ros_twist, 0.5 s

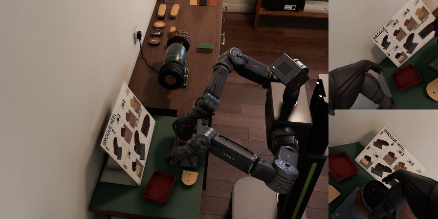R 505 143 198, 0 0 -100, 100 -1 0, 75, tips 13 -4 105, 19 82 107, 5 85 105, -8 34 56, -18 33 50. L 502 367 247, 0 0 -100, -100 1 0, 81, tips 13 8 104, 20 -87 105, 5 -87 105, -8 -33 55, -18 -33 50. Base. Camera 399 1323 1461, 12 -71 -69, -99 -14 -2

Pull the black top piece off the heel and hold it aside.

right_twist: {linear: {x: 0.000, y: -0.001, z: -0.008}, angular: {x: 0.00, y: 0.00, z: 0.00}}
right_gripper: {position: 0.064}
right_thumb: {thumb_x: 0.001, thumb_y: 0.009, thumb_z: -0.001}
right_index: {index_x: -0.001, index_y: 0.011, index_z: -0.001}
right_middle: {middle_x: 0.000, middle_y: -0.014, middle_z: 0.000}
right_ring: {ring_x: 0.000, ring_y: 0.000, ring_z: 0.000}
right_little: {little_x: 0.000, little_y: 0.000, little_z: 0.000}
left_twist: {linear: {x: 0.000, y: 0.000, z: 0.000}, angular: {x: 0.00, y: 0.00, z: 0.00}}
left_gripper: {position: 0.081}
left_thumb: {thumb_x: 0.000, thumb_y: 0.000, thumb_z: 0.000}
left_index: {index_x: 0.000, index_y: 0.000, index_z: 0.000}
left_middle: {middle_x: 0.000, middle_y: 0.000, middle_z: 0.000}
left_ring: {ring_x: 0.000, ring_y: 0.000, ring_z: 0.000}
left_little: {little_x: 0.000, little_y: 0.000, little_z: 0.000}
cmd_vel: {linear: {x: 0.000, y: 0.000}, angular: {z: 0.000}}
